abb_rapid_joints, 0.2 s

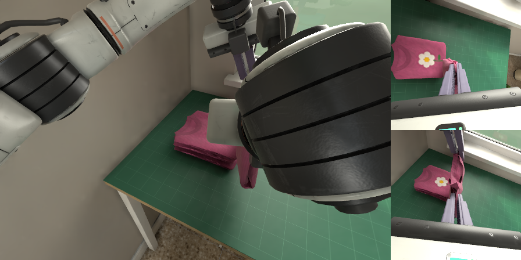R joints 113 22 -84 135 -104 114 116, 406 -109 1035, 72 -20 -67, -21 -97 7, 7. L joints 98 -7 -67 49 86 -86 -132, 569 -140 1039, 18 -41 -90, -19 -91 37, 7. Torso joints 284. Base. Head 0 42. Camera 154 0 1259, 74 0 -67, 0 -100 0
T_ROB_R: MoveAbsJ [113.3,22.2,-84.4,135.0,-104.2,113.7,116.2], vmax, fine, tool0;
T_ROB_R: g_MoveTo 6.8;
T_ROB_L: MoveAbsJ [98.3,-6.8,-66.7,49.5,85.9,-86.2,-132.0], vmax, fine, tool0;
T_ROB_L: g_MoveTo 7.1;
Set_torso [283.7];
Set_base [0.0,0.0,0.0];
Set_head [0.1,42.0];

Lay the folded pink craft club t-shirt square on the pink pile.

T_ROB_R: MoveAbsJ [113.3,22.1,-84.4,134.9,-104.2,113.7,116.3], vmax, fine, tool0;
T_ROB_R: g_MoveTo 5.7;
T_ROB_L: g_MoveTo 5.7;
Set_base [12.1,0.0,-0.7];
